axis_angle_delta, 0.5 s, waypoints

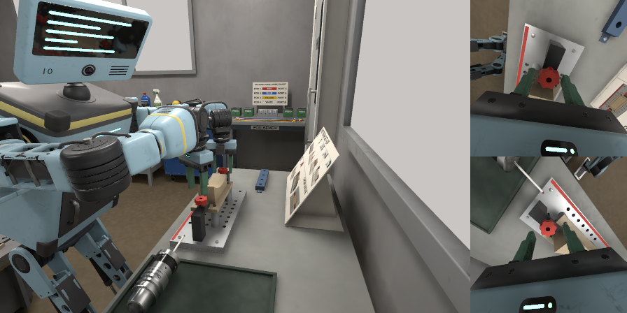R 445 2 175, 1 0 -100, -83 55 -1, 54. L 453 262 132, 0 0 -100, 100 10 0, 52. Base. Camera 714 -667 508, -21 93 -32, 98 21 -2

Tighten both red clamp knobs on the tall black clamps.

right position: 0.3 0.3 -2.2; rotation: 0.38 0.92 -0.10 0.5
left position: 0.0 0.0 0.1; rotation: 0.25 0.59 0.77 0.5; gripper: 1.2
base: 0.0 0.0 0.0
